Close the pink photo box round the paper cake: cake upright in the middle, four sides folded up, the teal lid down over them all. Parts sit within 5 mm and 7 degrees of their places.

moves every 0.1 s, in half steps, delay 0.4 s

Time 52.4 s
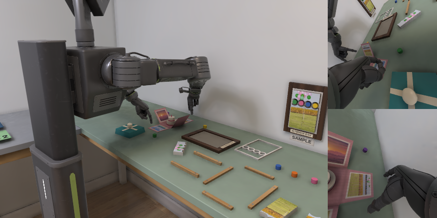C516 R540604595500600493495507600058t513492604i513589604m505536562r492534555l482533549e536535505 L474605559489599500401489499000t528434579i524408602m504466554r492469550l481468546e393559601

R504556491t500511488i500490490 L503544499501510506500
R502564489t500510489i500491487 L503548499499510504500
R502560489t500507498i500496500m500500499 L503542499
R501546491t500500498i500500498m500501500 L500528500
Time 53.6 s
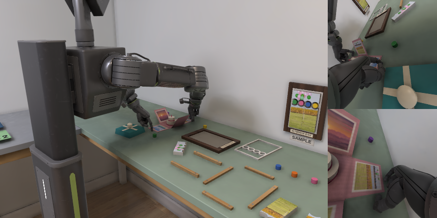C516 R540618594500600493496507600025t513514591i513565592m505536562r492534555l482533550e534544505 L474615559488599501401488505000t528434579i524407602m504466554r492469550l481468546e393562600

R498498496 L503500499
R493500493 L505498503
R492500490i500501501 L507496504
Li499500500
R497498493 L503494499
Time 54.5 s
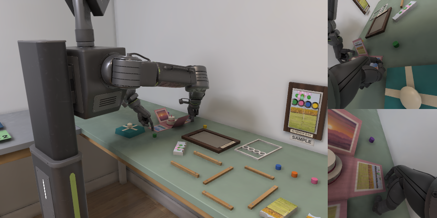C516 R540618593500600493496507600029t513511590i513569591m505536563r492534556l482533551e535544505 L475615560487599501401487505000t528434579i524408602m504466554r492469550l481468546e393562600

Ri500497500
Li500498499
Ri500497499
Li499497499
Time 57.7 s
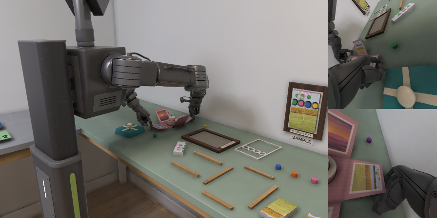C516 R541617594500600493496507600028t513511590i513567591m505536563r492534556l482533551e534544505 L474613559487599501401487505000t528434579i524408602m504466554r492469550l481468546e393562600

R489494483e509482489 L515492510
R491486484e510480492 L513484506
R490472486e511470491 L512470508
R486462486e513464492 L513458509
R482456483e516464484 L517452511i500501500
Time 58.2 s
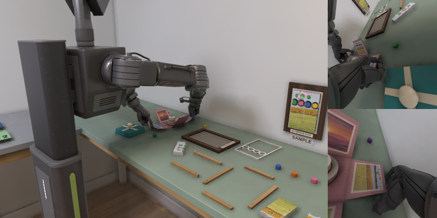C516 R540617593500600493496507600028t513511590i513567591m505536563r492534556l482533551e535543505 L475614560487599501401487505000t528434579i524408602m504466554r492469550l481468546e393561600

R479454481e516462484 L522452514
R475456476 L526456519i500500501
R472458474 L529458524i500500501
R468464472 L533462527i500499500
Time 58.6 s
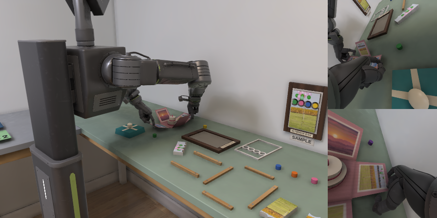C516 R539614591500600493497507600028t513511590i513568591m505536563r492534556l482533551e537538503 L477610561487599501401487506000t528434579i524408602m504466554r492469550l481468546e395559601

R465468470 L536468529i499498499
R465474470i500499500 L538474530i499497499
R463476468 L539478531i499497499
R463480468 L539486531i500497499
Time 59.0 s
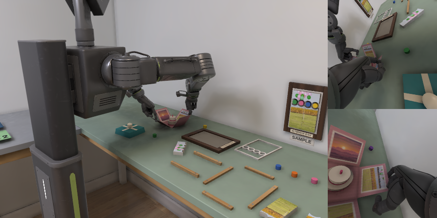C516 R536607588501600493497507600028t513511590i513568591m505536563r492534556l482533551e540531500 L481603564487599501401487506000t528434579i525410603m504466554r492469550l481468546e398556602

R462486467e506472484 L541492532
R462494467i500499500e503478492 L539500531
R462502467 L538504530
R463510468 L536510529
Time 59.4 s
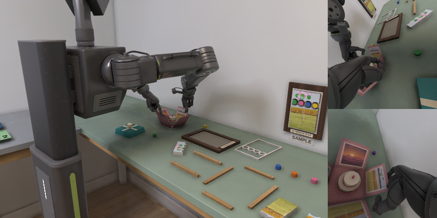C516 R530602584500600493497507600028t513511590i513568592m505536562r492534556l482533551e542525497 L487598569487599501401487506000t528434579i524408602m504466554r492469550l481468546e402554603

R470514473 L526512522i499500500
R491512492i500499499 L498510499
R517508514 L470506473i499501500e482500502
R542506535 L446502455i500501500
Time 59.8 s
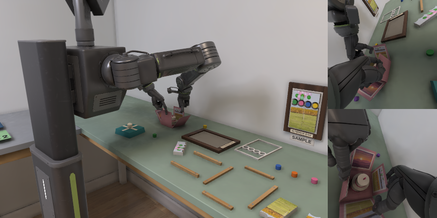C516 R524601579500600493497507600028t513511590i513568592m505536562r492534556l482533551e542521494 L493598575487599501401487506000t528434579i524406602m504466554r492469550l481468546e406553603

R557500548i500501500 L436500445
R562496551 L433498446
R559490549 L436492448
R550476540 L446476455
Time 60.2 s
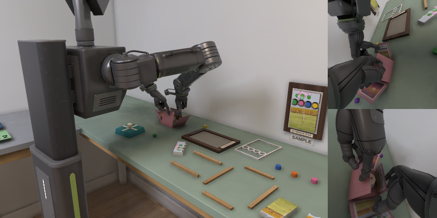C516 R522603577500600493497507600028t513511590i513567591m505536562r492534556l482533551e543522494 L495600576487599501401487506000t528434579i524407602m504466554r492469550l481468546e407554603

R541466529e490506515 L457464464
R524470518 L473468475
hold
hold
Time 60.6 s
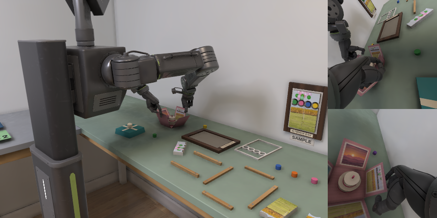C516 R531603585500600493497507600028t513511590i513568591m505536563r492534556l482533551e541526498 L485599568487599501401487506000t528434579i524407602m504466554r492469550l481468546e400554603

hold
hold
hold
hold
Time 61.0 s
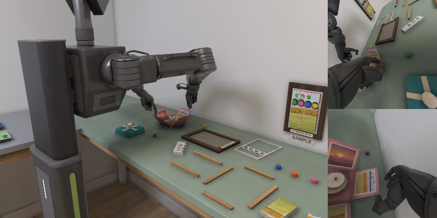C516 R536599589500600493497507600028t513511590i513568591m505536563r492534556l482533551e540527499 L479595563487599501401487506000t528434579i524407602m504466554r492469550l481468546e398552604

hold
R502498497
hold
hold
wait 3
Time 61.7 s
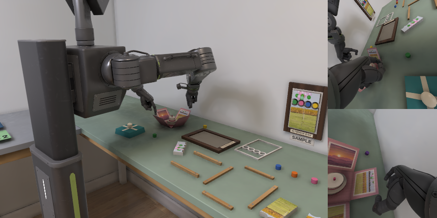C516 R537598590500600493497507600028t513511590i513568591m505536563r492534556l482533551e540527500 L479595563487599501401487506000t528434579i524407602m504466554r492469550l481468546e398552604

R498500496
Re497498505 Le502492501
Re496496507 Le501488498
R498500499e494492508 Le499486497
Re494492508 Le499484494
Re494490508 Le497482493
Re493488510 Le497478493
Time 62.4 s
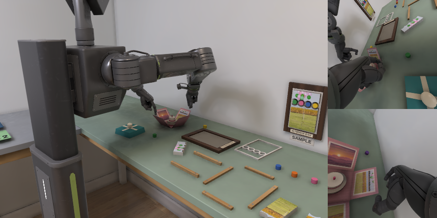C516 R537598589500600493497507600028t513511590i513568591m505536563r492534556l482533551e540527499 L479595563487599501401487506000t528434579i524407602m504466554r492469550l481468546e398552604

Re492486509 Le497476491
Re491486511 Le497472491
Re491484511 Le497470491
Re489486509 Le498470489
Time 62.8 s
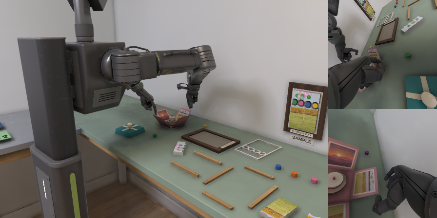C516 R537599589500600493497507600028t513511590i513568591m505536563r492534556l482533551e539525500 L479595563487599501401487506000t528434579i524407602m504466554r492469550l481468546e397549603

Re488486511 Le498470489
Re486486510 Le498470489
Re485488512 Le499470490
Re484490509 Le501470488
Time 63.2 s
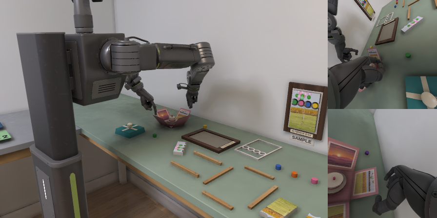C516 R537599590500600493497507600028t513511590i513568591m505536563r492534556l482533551e538522502 L479595563487599501401487506000t528434579i524407602m504466554r492469550l481468546e397545602

Re482490509 Le501470488
Re481490511 Le501468488
R497496498e479490510 Le502468487
Re476492511 Le503466488
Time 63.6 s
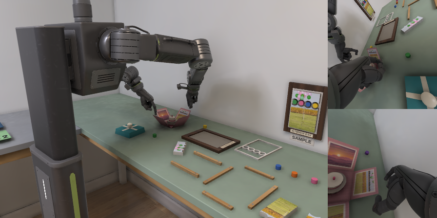C516 R537599589500600493497507600028t513511590i513568591m505536563r492534556l482533551e536519503 L479595563487599501401487506000t528434579i524407602m504466554r492469550l481468546e396540600

Re473492511 Le503466488
Re471494512 Le503466488
Re473496508 Le503472488
Re476498508 Le504478491
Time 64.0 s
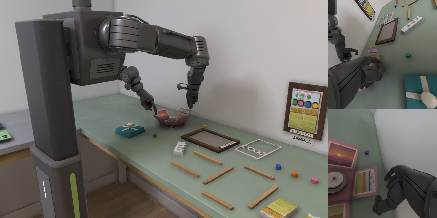C516 R537599589500600493497507600028t513511590i513568591m505536563r492534556l482533551e534517505 L479595563487599501401487506000t528434579i524407602m504466554r492469550l481468546e396535598

R499498497e481498507 Le504482493
R499496497e485498504
Re489500505 L499496497
hold
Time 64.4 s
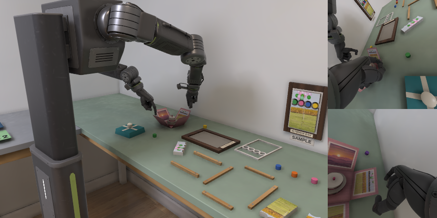C516 R537598590500600493497507600028t513511590i513568591m505536563r492534556l482533551e530515506 L479595563487599501401487506000t528434579i524407602m504466554r492469550l481468546e396530596

hold
hold
R494478491 L493482496
R489462483503502499500 L485468490
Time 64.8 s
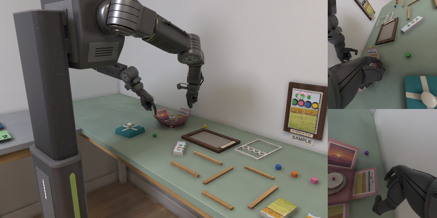C516 R537599590500600493497507600028t513511590i513568591m505536563r492534556l482533551e528515507 L479595563487599501401487506000t528434579i524407602m504466554r492469550l481468546e397528595

R491456467508512506500 L470468480502488497500
R493462452514524512500 L455480470503476492500
R495470439519532518500e559456436 L444494465502464489500
R492476432522536522500e558488413 L437502461502460487500
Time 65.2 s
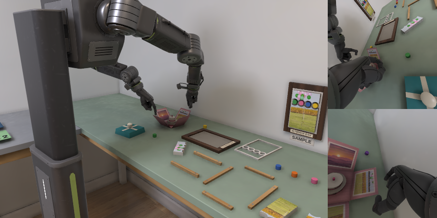C516 R537598589500600493497507600028t513511590i513568591m505536563r492534556l482533551e528514507 L479594563487599501401487506000t528434579i524407602m504466554r492469550l481468546e396527596

R492480432523538523500e551526390 L434506461502458487500
R494480433525538524500 L436508460502460487500
R500480435524540521500 L444506465503464488500
R503480437524540521500 L457504474502472489500
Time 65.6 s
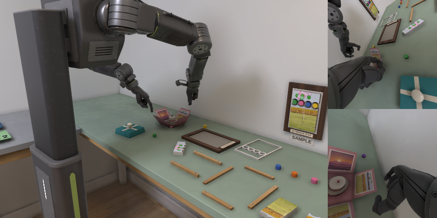C516 R536592584497600499507501600028t513511590i513568591m505536563r492534556l482533551e537505501 L473591560490599501401490496000t528434579i524407602m504466554r492469550l481468546e390528594

R506480437526540519500 L472502484
R506482437526540519500
R505482434526540519500
R504484436524540518500
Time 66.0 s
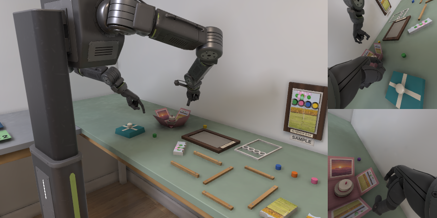C516 R535589574485598514527491596028t513511590i513568591m505536563r492534556l482533551e544511482 L464592554497600500404497474000t528434579i524407602m504466554r492469550l481468546e380533588

R503486445521534516500
R503490456516526513500
R502494472509516508500
hold
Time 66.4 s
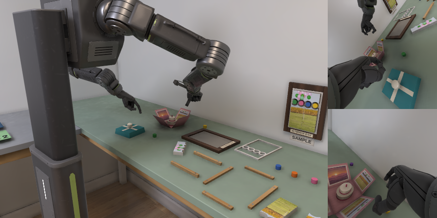C516 R535586565480593530549483586028t513511590i513568591m505536563r492534556l482533551e544521463 L460592552500600501406500467000t528434579i524407602m504466554r492469550l481468546e376535586

hold
R498500499502502501500
hold
hold
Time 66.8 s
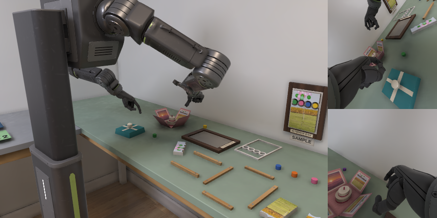C516 R536584558479588542563479575028t513511590i513568591m505536563r492534556l482533551e540527451 L460592552500600501406500467000t528434579i524407602m504466554r492469550l481468546e376535586

hold
hold
hold
Lt500502502
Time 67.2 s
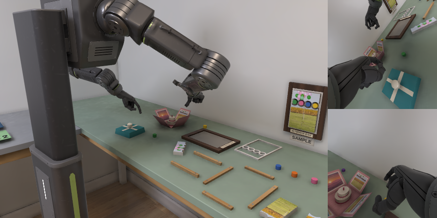C516 R536584558478587543564479574028t513511590i513568591m505536563r492534556l482533551e540527450 L460592552500600501406500467000t528434579i524407602m504466554r492469550l481468546e376535586

Lt499513513i499501501m500502510r500499500
Lt494540526i498502502m500492534r500499501l500500501
Lt489562524i496505503m500465548r500499502l501500501
Lt488561512i497504502m501445539r500498505l501499503
Lt490542500i498502501m501451519l501499503
Lt494522496r500499503
Lm500490500l500499502
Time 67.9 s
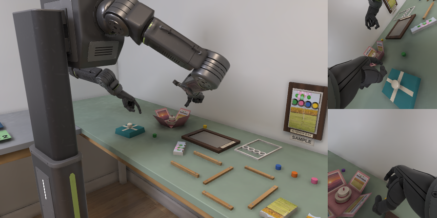C516 R536584558478587544564479574028t513511590i513568591m505536563r492534556l482533551e540528450 L460592552500600501406500467000t527446592i523408602m504468566r492468550l481468546e376535586

Lr500500501
Ri500500501
Rt500498504i499503506
Rt502492511i499511512
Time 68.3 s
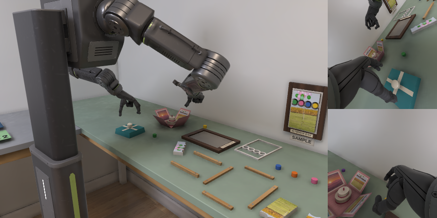C516 R536584558478587544564479574028t513511590i513568591m505536563r492534556l482533551e540528450 L460592552500600501406500467081t514506604i520411604m505414606r492467554l482468549e376535586

Rt501485513i500517512
Rt500481509i501514507
Ri501509501
Rt499493499
hold
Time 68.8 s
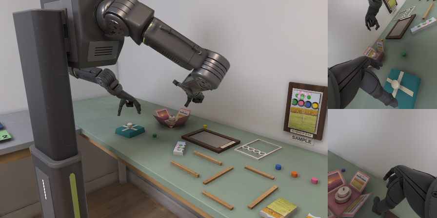C516 R536584558478587544564479574037t514507598i512576601m505536563r492534556l482533551e540527450 L460592552500600501406500467081t513510603i520411604m505411606r492467555l482467550e376535586

Rt499499500i500501500
Rt499499500i500501500
hold
hold
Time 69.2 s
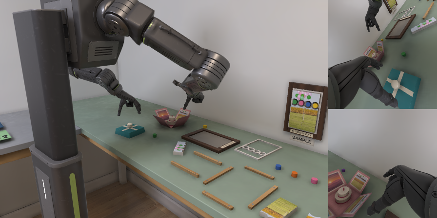C516 R536584558478587544564479574059t514491603i513588604m505536563r492534556l482533551e540527450 L460592552500600501406500467081t513510603i520411604m505411606r492467555l482467550e376535586

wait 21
L498536499t500492501i500505501m500502499
L498570499500502500500t500487501i500511501m500508499
L498588499t500484501i500514501m500511500
L497580501t500486500i500512500m500512500
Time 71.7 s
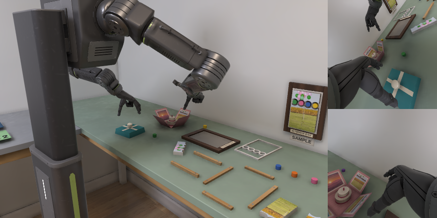C516 R536584558478587544564479574061t512490603i513589604m505536563r492534556l482533551e540527450 L460592552500600501406500467081t513510603i520411604m505411606r492467555l482467550e376535586

L497554498t500494500i500511500m500513500
Lt500493500i500504500m500512500
Li500504500m500505500
Lt500498500i500499500
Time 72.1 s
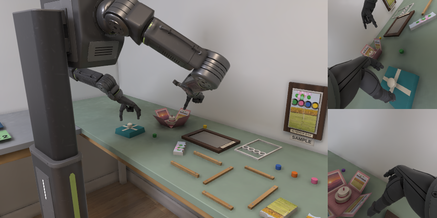C516 R536584558478587544564479574061t512490603i513589604m505536563r492534556l482533551e540527450 L460601552500600501405500467067t513499604i520421606m505418605r492467555l482467550e377537584

Lt500493500i500504500m500501500l500500499
Lt500499500i500502500m500502500l500501500
Lt500496500m500503500
Lt500499500i500502500
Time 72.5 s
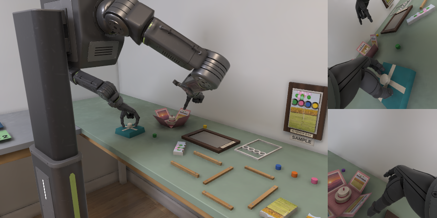C516 R536584558478587544564479574061t512490603i513589604m505536563r492534556l482533551e540527450 L460607552500600500405500468046t513489604i520430606m505431605r492467555l482467550e377539582

Lt500494500i500507500m500507500
Lt500489500i500512500m500512500l501499500
Lt500489500i500513500m500512500
Lt500490500i500512500m500512500
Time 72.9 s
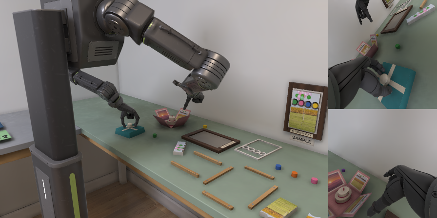C516 R536584558478587544564479574061t512490603i513589604m505536563r492534556l482533551e540527450 L460607552500600500405500468040t513486604i520433606m505433605r492467555l482468550e377539582

Lt500495499i500503499m500502499l500500499
Lt501488496i499504498m500503498r500500498l500500498
Lt502481493i498506497m500505496
Lt502483494r500500497l501500498
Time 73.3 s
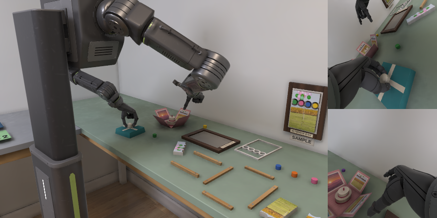C516 R536584558478587544564479574061t512490603i513589604m505536563r492534556l482533551e540527450 L460607552500600501405500468021t513477605i520444606m505444606r492467555l482467550e377539582

Lt501483495i499511497m500510497l501500498
Li499512497m500510497r500500498
Lr500500498l500500498
Lt501482494i498510497r500500498l500500498
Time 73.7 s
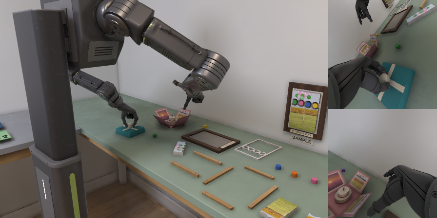C516 R536584558478587544564479574061t512490603i513589604m505536563r492534556l482533551e540528450 L460607552500600501405500468019t513475604i520444606m505443605r492467554l482467548e377539582

hold
L500496500t502481494r500500498l500500498
R493502496503506502500 L500474500e504488512
R486504493507512504500 L500448500e501480520
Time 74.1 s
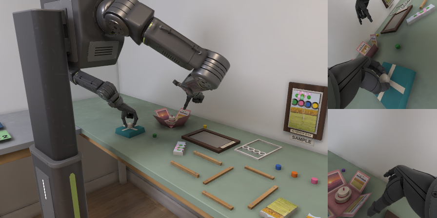C516 R536584558478587544564479574061t512490603i513589604m505536563r492534556l482533551e540527450 L460607552500600501405500468019t513476604i520445605m505445605r492467551l482467546e377539582

R473510489512522511500 L502412501r500499499l500499499e500468529
R466514487519530515500 L507388507
R461518483522536517500 L531388530493504500500
R459520482524538518500e431570471 L556408554486508500500
R459520482524540518500e426568475 L581436578480510501500r500499499l500499499
